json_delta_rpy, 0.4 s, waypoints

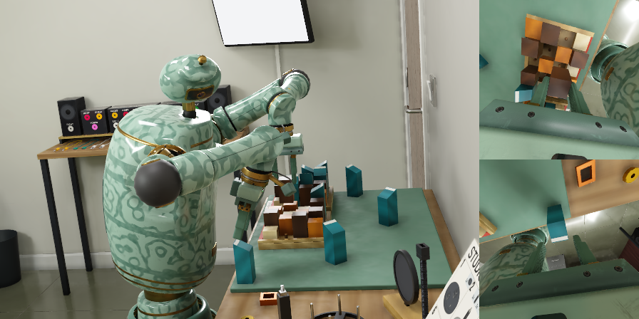R 311 -307 140, -34 1 -94, -4 -100 0, 54. L 382 -2 170, 0 0 -100, -100 -1 0, 37. Base. Camera 608 -1714 638, -19 95 -23, 98 17 -10

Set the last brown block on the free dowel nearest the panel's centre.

{"right": {"position": {"x": 0.5, "y": -1.3, "z": -17.5}}, "left": {"position": {"x": -1.6, "y": -1.5, "z": -26.9}, "rotation": {"roll": -0.6, "pitch": -0.9, "yaw": -0.5}, "grip": 0.00}, "base": {"forward": 0.0, "left": -0.1, "turn_left": 0.0}}
